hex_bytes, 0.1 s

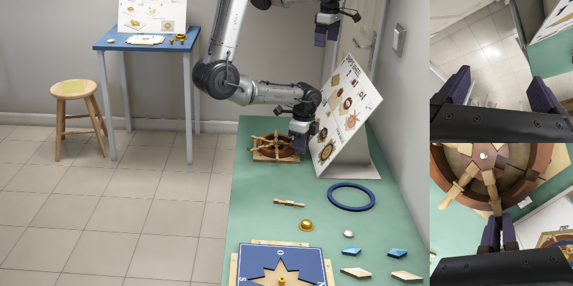R 274 721 1275, 1 100 0, 57 0 82, 8. L 412 491 1670, 0 100 -1, -62 -1 -79, 94. Base. Camera 770, 0 49 87, 100 0 0

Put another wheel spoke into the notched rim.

7FD7FE829800800800FF1800800800800800800000800800800
